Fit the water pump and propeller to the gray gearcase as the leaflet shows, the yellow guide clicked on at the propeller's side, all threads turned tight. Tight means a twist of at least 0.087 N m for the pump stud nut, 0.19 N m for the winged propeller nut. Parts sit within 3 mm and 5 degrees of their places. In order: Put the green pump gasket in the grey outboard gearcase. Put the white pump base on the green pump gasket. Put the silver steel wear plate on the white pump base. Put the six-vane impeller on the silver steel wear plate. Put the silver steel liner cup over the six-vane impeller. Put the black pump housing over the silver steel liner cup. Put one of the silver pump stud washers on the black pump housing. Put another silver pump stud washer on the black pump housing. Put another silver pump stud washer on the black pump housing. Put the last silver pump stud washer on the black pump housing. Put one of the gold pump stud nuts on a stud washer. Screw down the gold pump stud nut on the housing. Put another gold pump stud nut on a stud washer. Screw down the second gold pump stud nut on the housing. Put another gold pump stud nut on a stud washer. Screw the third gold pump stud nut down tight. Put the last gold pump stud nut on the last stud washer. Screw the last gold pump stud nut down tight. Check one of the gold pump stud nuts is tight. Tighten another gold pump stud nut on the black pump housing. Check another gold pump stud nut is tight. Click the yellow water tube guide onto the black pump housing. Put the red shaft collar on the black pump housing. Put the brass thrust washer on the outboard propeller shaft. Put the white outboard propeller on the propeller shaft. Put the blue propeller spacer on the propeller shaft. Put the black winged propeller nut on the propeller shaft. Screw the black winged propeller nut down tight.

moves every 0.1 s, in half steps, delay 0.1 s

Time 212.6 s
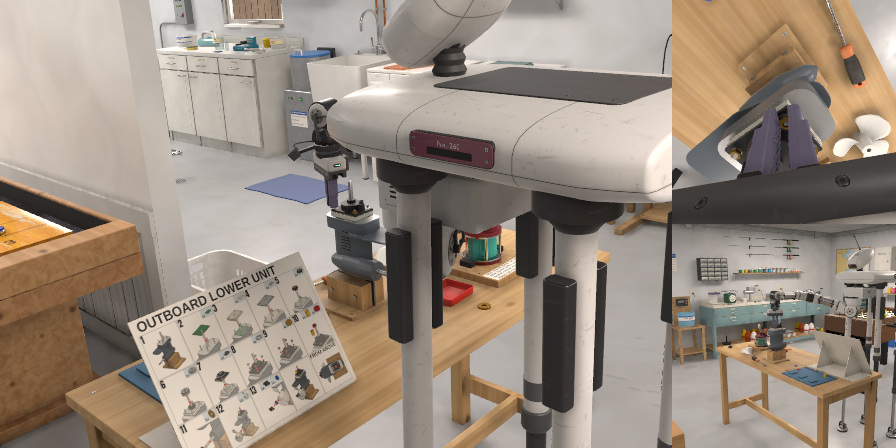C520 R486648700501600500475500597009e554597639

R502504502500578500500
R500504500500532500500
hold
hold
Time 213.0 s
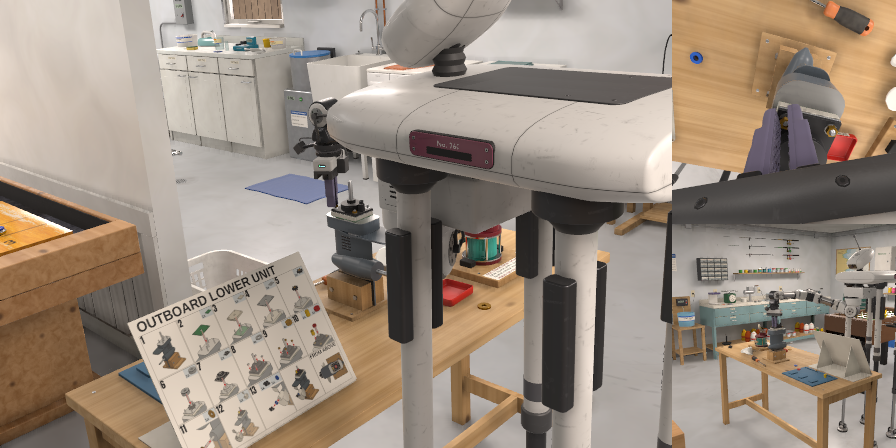C520 R486648701500600500531500595009e553595639

R500500498
R500496498
R500494498
hold
hold
R500494498500500500513
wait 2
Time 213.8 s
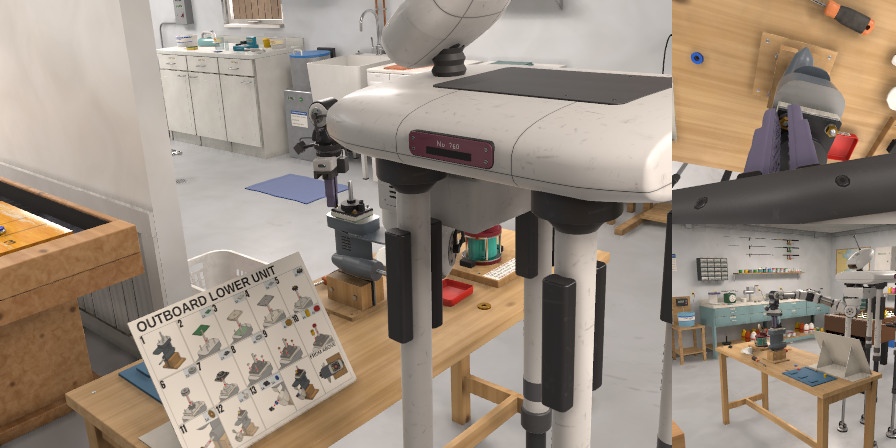C520 R486648701500600500531500595009e553595639

hold
hold
hold
R492506497500492500500
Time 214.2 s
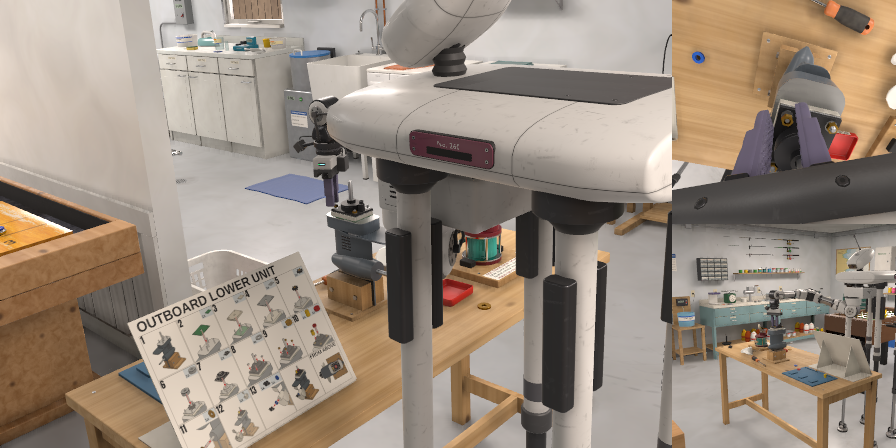C520 R486647700500600500531500595022e553595639

R479512491500478500500
R481512487500474500500
R508508489
R520502501500496500500
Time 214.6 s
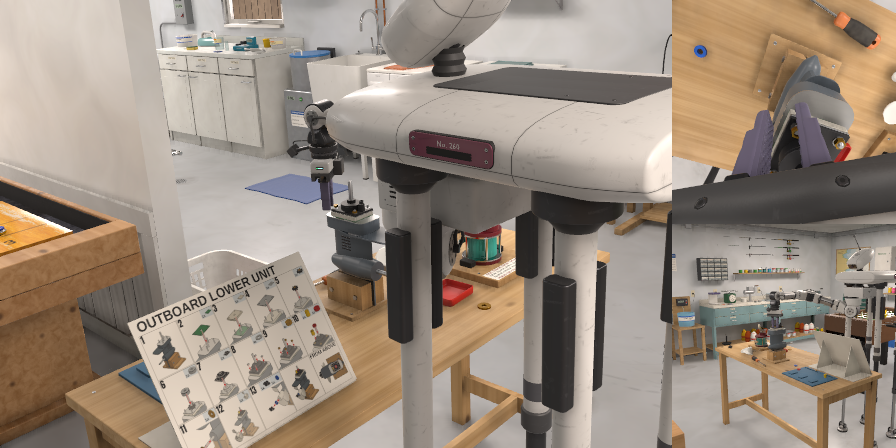C520 R483649699500600500518500598022e552596639

R512500520
R500500516
R480500497
R488500484
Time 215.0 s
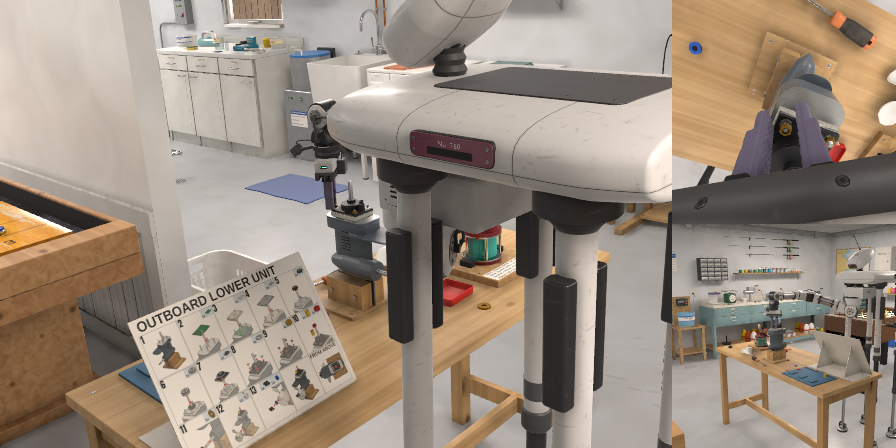C520 R485649701500600500518500598022e552597640

R510498483
R522498499
R512500518
R500500518
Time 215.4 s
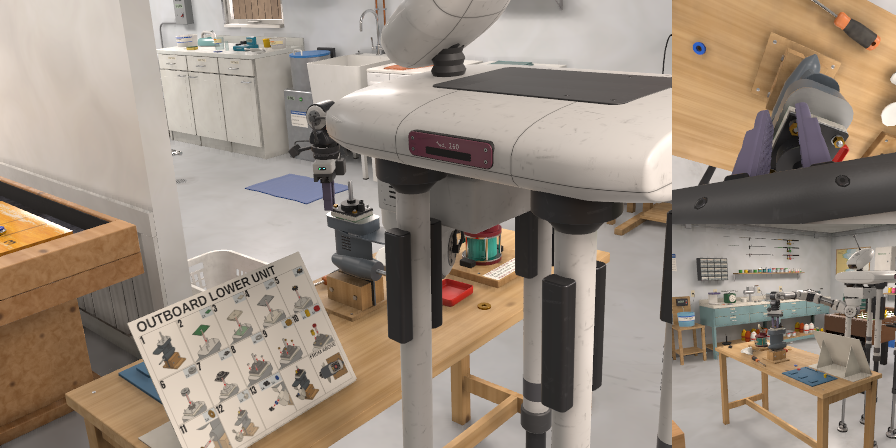C520 R485649699500600500517500598022e554596639

R480500497
R488502484
R512500483
R522498499
